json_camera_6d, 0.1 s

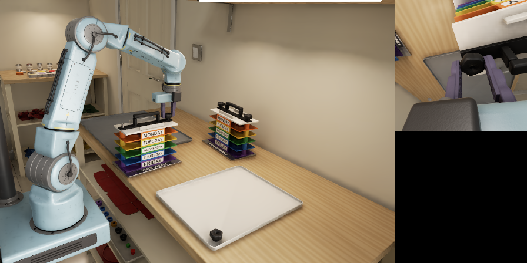R -103 -72 1168, -6 93 36, -81 16 -56, 31. Base. Camera 546, 6 -93 -36
{"arm": {"position": [-0.103, -0.072, 1.168], "rotation": [0.583, 0.326, -0.744, -0.810, 0.165, -0.562], "gripper": 0.031}, "base": [0.000, 0.000, 0.000]}

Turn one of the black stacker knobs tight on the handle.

{"arm": {"position": [-0.101, -0.069, 1.163], "rotation": [0.220, 0.362, -0.906, -0.973, 0.014, -0.231], "gripper": 0.001}, "base": [0.000, 0.000, 0.000]}
